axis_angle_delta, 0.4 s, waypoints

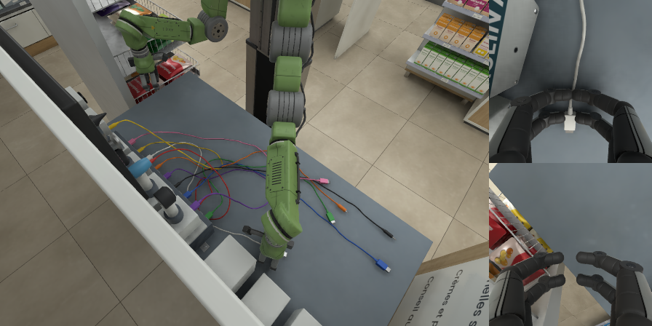R 350 -241 72, 0 0 -100, 50 86 0, 15, tips 19 -16 130, 18 16 130, -18 16 131, -18 -16 131. L 439 536 -3, 0 0 -100, -88 -48 0, 0, tips 18 8 130, 18 -5 130, -18 -14 130, -18 14 130. Base. Camera 629 619 821, -35 -38 -85, -74 67 1

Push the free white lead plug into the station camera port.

right position: 0.0 0.0 0.0; gripper: 1.5; thumb: 0.0 0.0 0.0; index: 0.0 0.0 0.0; middle: 0.0 0.0 0.0; ring: 0.0 -0.1 0.0
left position: -0.1 0.0 2.7; rotation: 0.25 0.97 0.04 0.1; thumb: 0.0 -1.9 -1.5; index: 0.0 2.8 -2.5; middle: 0.0 2.8 -2.1; ring: 0.0 -2.8 -2.1
base: 0.0 0.0 0.0
